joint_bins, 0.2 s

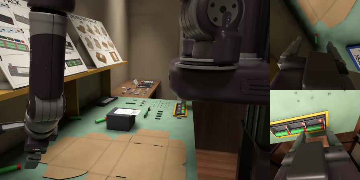R joints 83 55 40 54 0 30 -84, 115 -642 54, 0 -1 -100, 2 -100 1, 72. L joints 21 47 41 86 -62 -42 -102, 505 220 103, 57 -41 -71, -35 66 -66, 90. Torso joints 807. Base. Camera 95 670 384, 24 -95 -21, -97 -25 1

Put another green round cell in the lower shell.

128 128 128 128 128 128 128 195 136 156 120 95 91 113 100 244 128 128 128 128
